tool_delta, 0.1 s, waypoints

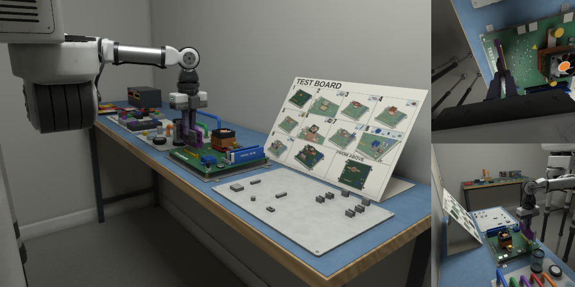R -82 253 972, 0 100 -1, 82 0 57, 10. Base. Camera 353, 0 29 96, 100 -1 0

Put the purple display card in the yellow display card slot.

R504499506498501500490 B500500500
